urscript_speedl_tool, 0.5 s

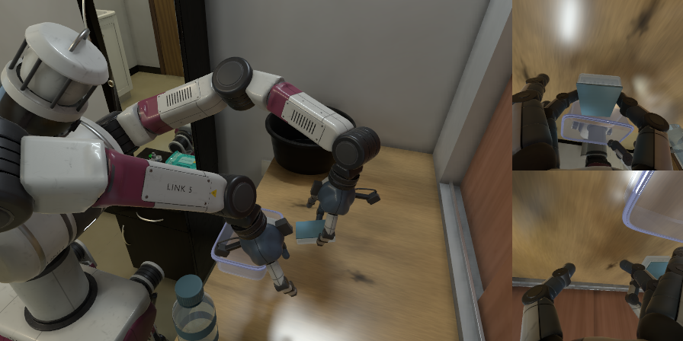R 62 561 422, 47 88 4, -7 -1 100, 68, tips 0 -44 145, 23 103 129, 0 42 146, -23 98 133. L 151 577 552, -18 98 2, -9 1 -100, 49, tips 0 35 144, 23 -77 145, 0 -32 146, -23 -80 145. Camera 1462, 0 59 80, 100 0 0

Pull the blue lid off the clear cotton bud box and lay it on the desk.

speedl(in_tool([0.000, 0.000, 0.000, 0.00, 0.00, 0.00]), a=5) # right
rq_move(117) # right
set_thumb([0.000, 0.000, 0.000]) # right
set_index([0.000, 0.000, 0.000]) # right
set_middle([0.000, 0.000, 0.000]) # right
set_ring([0.000, 0.000, 0.000]) # right
speedl(in_tool([0.039, 0.193, 0.071, -0.04, 0.00, -0.24]), a=5) # left
rq_move(186) # left
set_thumb([0.000, 0.000, 0.000]) # left
set_index([0.000, 0.000, 0.000]) # left
set_middle([0.000, 0.000, 0.000]) # left
set_ring([0.000, 0.000, 0.000]) # left
